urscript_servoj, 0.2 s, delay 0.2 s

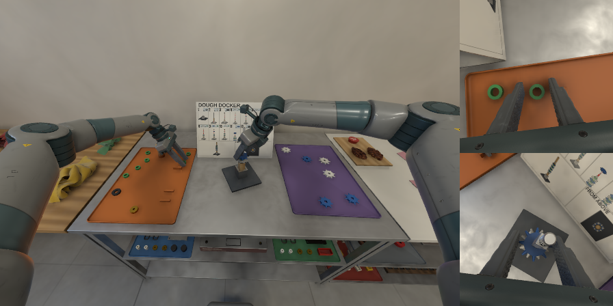R joints 96 30 -95 105 -99 65 34, 661 -37 153, 31 30 -90, 70 -72 0, 57. L joints 90 36 -110 61 -54 64 -77, 748 262 20, 0 -43 -90, -100 0 0, 43. Torso joints 704. Base. Head 1 40. Camera 142 3 589, 77 2 -64, 2 -100 0
servoj([1.6805, 0.5322, -1.6658, 1.8341, -1.7326, 1.1317, 0.5866]) # right
rq_move(141) # right
servoj([1.5657, 0.6335, -1.9253, 1.0616, -0.9432, 1.1112, -1.3401]) # left
rq_move(170) # left
set_torso([0.704])
set_base([0.000, 0.000, 0.0000])
set_head([0.0249, 0.6916])

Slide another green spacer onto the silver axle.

servoj([1.6804, 0.5305, -1.6654, 1.8314, -1.7309, 1.1325, 0.5852]) # right
rq_move(108) # right
servoj([1.5673, 0.6298, -1.9298, 1.0613, -0.9483, 1.1113, -1.3346]) # left
rq_move(212) # left
set_base([0.000, 0.000, -0.0002])
set_head([0.0275, 0.6927])
